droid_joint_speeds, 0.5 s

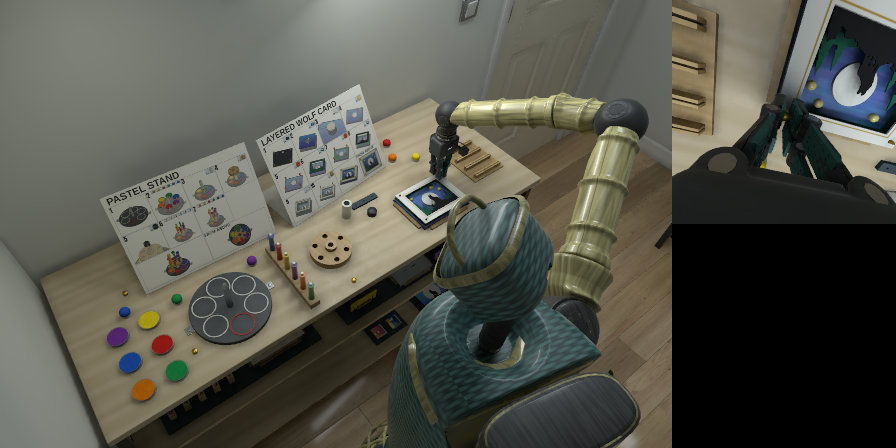R joints 127 46 35 95 -64 -64 18, 781 -382 48, -1 0 -100, -21 98 0, 8. Torso joints 542. Base. Camera -258 438 1257, 60 -26 -76, -39 -92 0

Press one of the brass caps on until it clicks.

[-0.01, 0.00, -0.01, 0.00, 0.00, 0.02, 0.00, 0.95, -0.001, 0.000, 0.000, 0.000]
